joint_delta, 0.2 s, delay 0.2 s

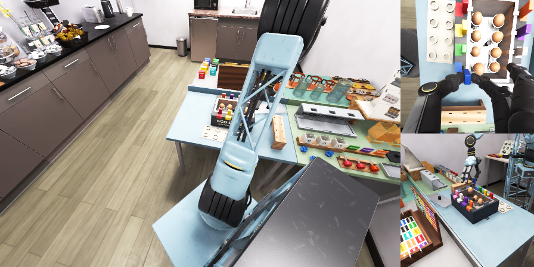R joints 65 28 -7 103 22 53 -31, 344 -583 962, 23 11 -97, 58 -81 5, 10, tips 0 -18 175, 30 95 176, 0 15 178, -30 95 176. Torso joints 437. Camera -2 153 1584, 48 -41 -77, -65 -76 0

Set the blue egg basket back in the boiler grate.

R491494497513493478505490t500513495i500500500m500479491r500500500
